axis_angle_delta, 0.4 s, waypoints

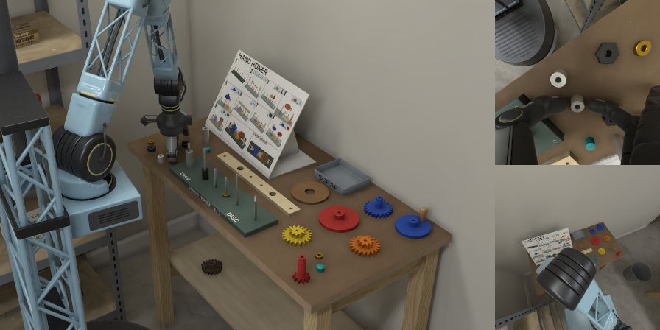R 437 304 9, 3 5 -100, 46 89 6, 33, tips 0 -29 157, 30 124 158, 0 27 160, -30 122 159. Base. Camera -333 -1745 1321, 39 76 -53, 89 -46 0

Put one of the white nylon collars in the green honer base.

position: 0.0 0.0 0.0; gripper: 1.2; thumb: 0.0 0.8 0.0; index: 0.0 0.1 0.0; middle: 0.0 -0.9 0.0; ring: 0.0 0.3 -0.3
base: 0.0 0.0 0.0
